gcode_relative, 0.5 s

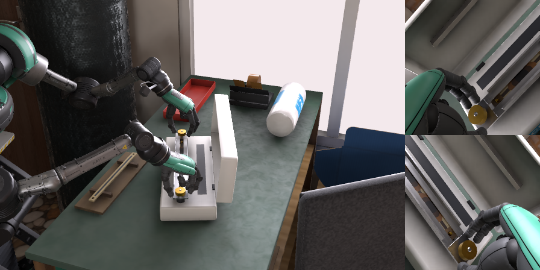R 650 -93 87, -1 -1 -100, 85 53 -1, 35, tips 15 22 124, 24 72 125, 6 72 125, -10 39 63, -21 39 58. L 599 215 86, -1 0 -100, -100 8 1, 34, tips 14 -22 124, 24 -71 125, 6 -71 125, -10 -41 63, -21 -39 57. Base. Camera 854 -1092 847, -12 85 -50, 99 14 -1

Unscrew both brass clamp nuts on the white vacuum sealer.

T1 G91 G1 X-1.2 Y-0.8 Z0.0 A-0.6 B-0.3 C-59.0 S35.6
T1 M100 (ring) 0.1 0.9 2.1
T1 M100 (little) -0.3 -0.1 2.0
T2 G91 G1 X0.6 Y0.3 Z0.6 A0.0 B-0.1 C-58.6 S35.2
T2 M100 (ring) 0.1 -0.1 2.9
T2 M100 (little) -0.6 0.2 2.1
